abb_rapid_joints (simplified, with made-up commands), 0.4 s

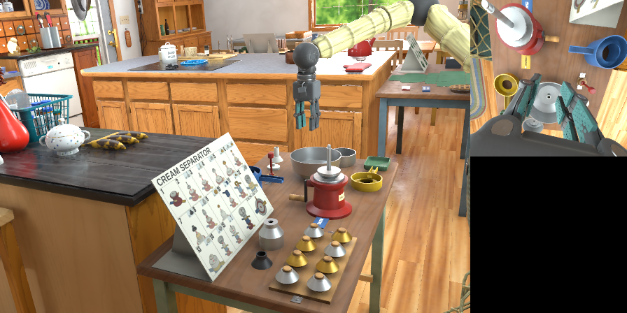R joints 132 39 52 107 -61 -75 -28, 701 -172 254, -1 0 -100, 99 -15 -1, 38. Torso joints 527. Base. Camera 206 1205 668, 47 -82 -34, -88 -48 -7
MoveAbsJ [131.8,39.3,52.3,107.3,-61.1,-74.5,-28.1], v10, fine, tool0;
g_MoveTo 38.3;
Set_torso [527.0];
Set_base [0.0,0.0,0.0];

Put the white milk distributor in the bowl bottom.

MoveAbsJ [127.2,41.2,50.1,98.6,-64.1,-74.3,-40.5], v300, fine, tool0;
